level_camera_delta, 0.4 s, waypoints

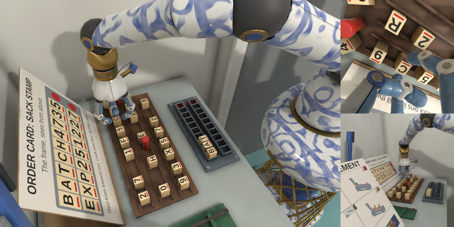R -154 521 480, -1 100 1, 38 1 -92, 36, tips 0 29 102, 21 12 146, -22 12 147. Base. Camera 568, 1 73 68, 100 -1 0

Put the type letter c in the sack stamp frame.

R500505500500500500501t500499500i500500500m499500500 B500500500
